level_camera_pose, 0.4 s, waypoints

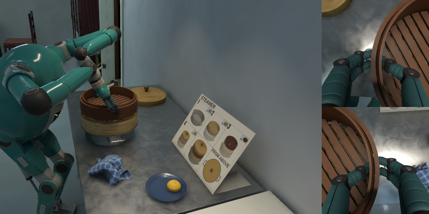R -189 553 1142, 44 88 17, 36 0 -93, 8, tips 0 -14 145, 12 11 147, -12 12 146. L -292 556 1400, 43 89 18, 38 0 -93, 9, tips 0 14 144, 12 -12 146, -12 -12 146. Base. Camera 764, 2 42 91, 100 -6 0
R453638535544588517536500407008t500500500i500500500m500500500 L427639600543589518538500407009t500500500i500500500m500500500 B500500500

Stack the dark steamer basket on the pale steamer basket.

R452644535544588518537500407000t500525487i500477490m500478489 L427644600543588517538499407000t500477487i500522489m500521490
